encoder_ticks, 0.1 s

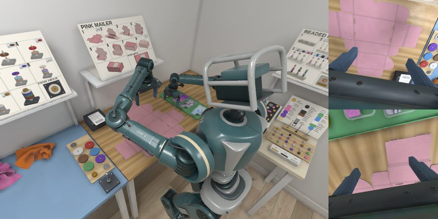R joints 82 34 -86 77 82 -86 -53, 561 -194 889, 6 1 -100, -99 -11 -6, 110. L joints 96 23 -67 87 94 -115 65, 471 95 1099, 0 0 -100, 0 100 0, 110. Torso joints 367. Base. Camera -138 529 1663, 55 -52 -65, -65 -76 5
2985,2432,1071,2923,2978,1072,1443,110,3135,2310,1283,3033,3118,738,2793,110,367,0,0,2048

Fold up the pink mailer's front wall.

2980,2420,1075,2898,3001,1049,1451,110,3135,2310,1283,3033,3118,738,2793,110,367,0,0,2048
